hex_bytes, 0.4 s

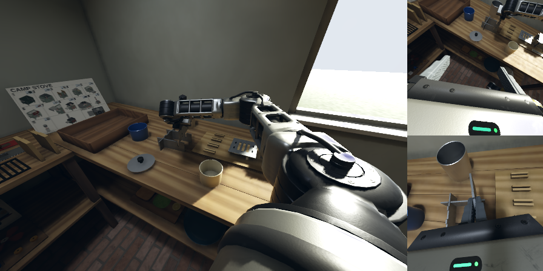R -97 324 613, 14 66 74, 98 0 -19, 5. L -297 107 22, 0 61 79, 100 5 -4, 110. Base. Head -51 33. Camera 1215, 0 54 84, 100 0 0

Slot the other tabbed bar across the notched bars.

77A74C8526BD80791DFFF800800800800800800000800800800800800
